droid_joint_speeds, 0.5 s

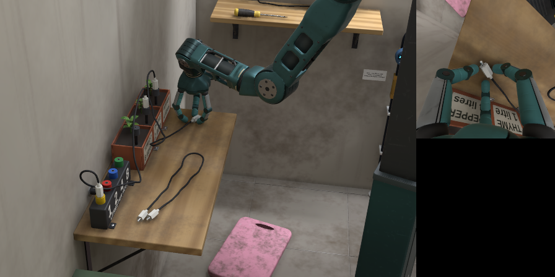R joints 5 21 78 -34 -81 -115, 524 -97 16, 1 4 -100, -35 94 3, 32, tips 0 -24 152, 21 12 153, -21 12 152. Torso joints 812. Base. Camera -303 1299 955, 41 -74 -53, -87 -49 2

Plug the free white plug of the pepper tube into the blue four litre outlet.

[0.00, 0.00, 0.01, 0.00, 0.00, 0.00, 0.85, 0.000, 0.009, 0.001, -0.010, -0.008, -0.001, 0.010, -0.006, 0.001, 0.000, 0.000, 0.000, 0.000]
